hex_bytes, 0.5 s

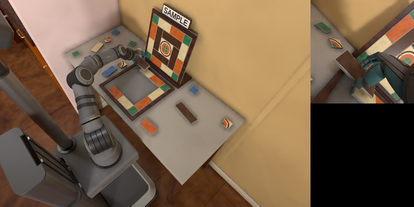R -93 896 927, 15 98 13, 73 -20 65, 43, tips 12 12 105, 18 67 105, 3 68 106. Base. Camera 960, 1 83 56, 100 -1 0

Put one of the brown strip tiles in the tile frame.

7F38017F9800800800A5280080080080080080080080080064C3B2800
